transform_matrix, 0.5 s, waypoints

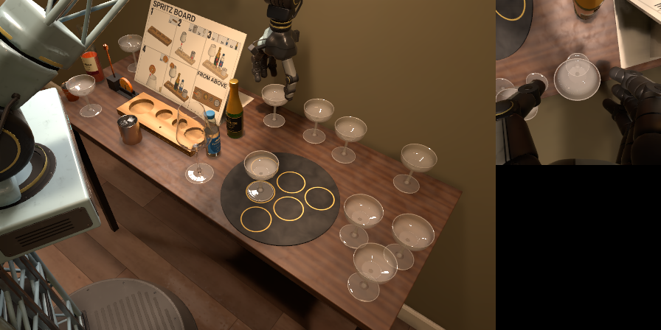R 760 259 152, -1 0 -100, -6 100 0, 111, tips 0 -67 176, 30 56 178, 0 67 178, -30 56 178. Base. Camera 223 -586 832, 32 61 -72, 89 -46 0
matrix: -0.998 -0.063 -0.011 0.760 -0.063 0.998 0.000 0.259 0.011 0.000 -1.000 0.152; gripper: 0.111; thumb: 0.000 -0.067 0.176; index: 0.030 0.056 0.178; middle: 0.000 0.067 0.178; ring: -0.030 0.056 0.178
base: 0.000 0.000 0.000

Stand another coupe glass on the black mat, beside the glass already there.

matrix: -0.998 -0.064 -0.006 0.763 -0.064 0.998 0.003 0.256 0.006 0.003 -1.000 0.115; index: 0.030 0.056 0.179; middle: 0.000 0.066 0.178; ring: -0.030 0.057 0.178
